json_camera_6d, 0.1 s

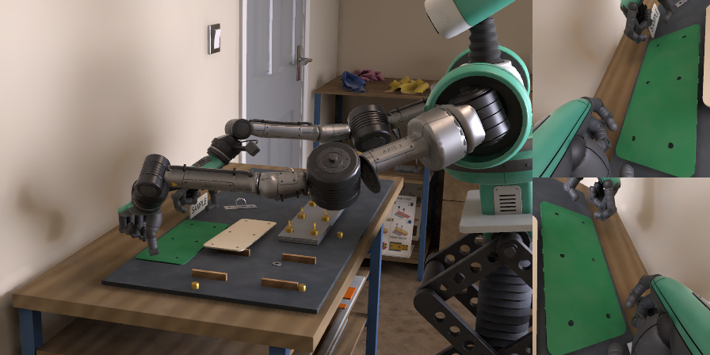R -163 84 1871, -9 97 21, -85 4 -53, 30, tips 16 16 107, 16 78 107, 7 43 74, -10 41 66, -21 39 60. L -239 145 1642, -4 94 34, 37 33 -87, 29, tips 16 -16 107, 16 -78 108, 7 -43 74, -10 -41 66, -21 -40 59. Base. Camera 600, 1 -97 -26
{"right": {"position": [-0.163, 0.084, 1.871], "rotation": [0.526, 0.227, -0.820, -0.846, 0.039, -0.532], "gripper": 0.030, "thumb": [0.016, 0.016, 0.107], "index": [0.016, 0.078, 0.107], "middle": [0.007, 0.043, 0.074], "ring": [-0.010, 0.041, 0.066], "little": [-0.021, 0.039, 0.060]}, "left": {"position": [-0.239, 0.145, 1.642], "rotation": [0.928, -0.088, 0.363, 0.371, 0.327, -0.869], "gripper": 0.029, "thumb": [0.016, -0.016, 0.107], "index": [0.016, -0.078, 0.108], "middle": [0.007, -0.043, 0.074], "ring": [-0.010, -0.041, 0.066], "little": [-0.021, -0.040, 0.059]}, "base": [0.000, 0.000, 0.000]}

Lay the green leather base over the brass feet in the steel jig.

{"right": {"position": [-0.163, 0.096, 1.874], "rotation": [0.525, 0.227, -0.820, -0.846, 0.039, -0.531], "gripper": 0.030, "thumb": [0.016, 0.016, 0.107], "index": [0.016, 0.078, 0.107], "middle": [0.007, 0.044, 0.074], "ring": [-0.010, 0.041, 0.066], "little": [-0.021, 0.039, 0.060]}, "left": {"position": [-0.240, 0.155, 1.646], "rotation": [0.926, -0.086, 0.367, 0.375, 0.324, -0.869], "gripper": 0.029, "thumb": [0.015, -0.016, 0.107], "index": [0.016, -0.077, 0.107], "middle": [0.007, -0.043, 0.074], "ring": [-0.010, -0.041, 0.066], "little": [-0.021, -0.040, 0.059]}, "base": [0.000, 0.000, 0.000]}
